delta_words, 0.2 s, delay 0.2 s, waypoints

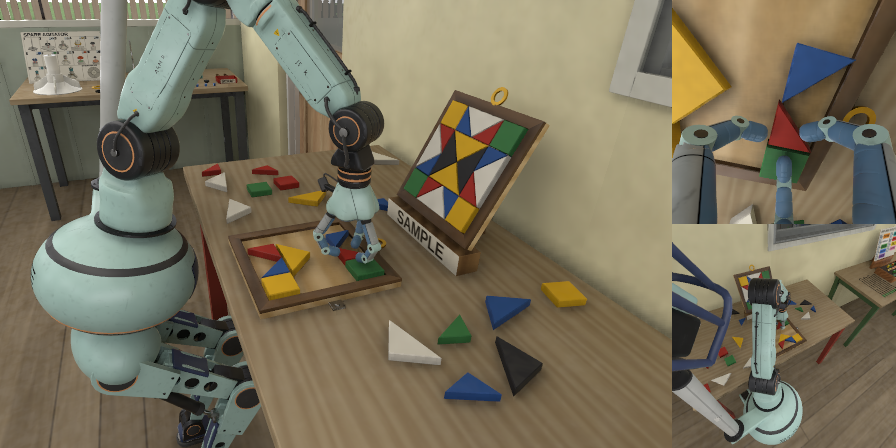R 39 473 771, 0 100 0, 99 1 14, 39, tips 0 -28 133, 24 13 133, -24 14 133. Base. Camera 1323, 1 47 88, 100 -2 0

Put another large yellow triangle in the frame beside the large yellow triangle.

R left 11 up 23 away 37 ccw 6 tipright 1 open 11t500495501i505503501m495503501 B499500500
